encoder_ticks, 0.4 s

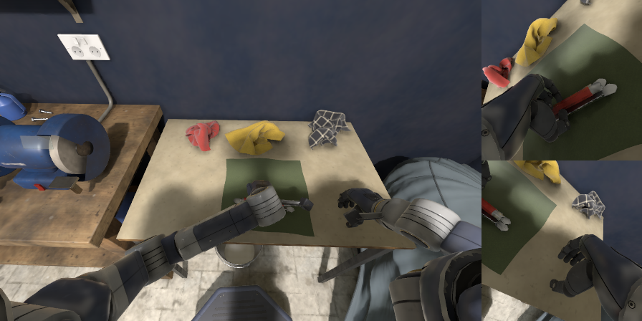R joints 106 88 -118 132 40 -44 51, 335 -330 862, -1 0 -100, 100 -8 -1, 44, tips 15 18 125, 21 76 125, 4 76 125, -12 77 122, -27 79 109. L joints -10 32 -59 94 -5 -94 62, 407 -96 812, -1 0 -100, -99 10 1, 4, tips 17 -33 106, 19 -59 108, 7 -45 62, -10 -43 56, -22 -42 51. Torso joints 542. Base. Head -3 50. Camera 109 -6 1399, 64 -3 -77, -5 -100 0
3249,3050,710,3547,2500,1550,2630,44,15,18,125,21,76,125,4,76,125,-12,77,122,-27,79,109,1936,2415,1380,3118,1991,980,2750,4,17,-33,106,19,-59,108,7,-45,62,-10,-43,56,-22,-42,51,542,0,0,2048,2013,2616

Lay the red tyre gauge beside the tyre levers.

3249,3050,710,3547,2500,1550,2631,44,15,18,125,21,76,125,4,76,125,-12,77,122,-27,79,109,1936,2415,1380,3119,1991,980,2750,6,18,-31,107,19,-60,108,7,-45,62,-11,-42,56,-21,-41,52,542,0,0,2048,2012,2616
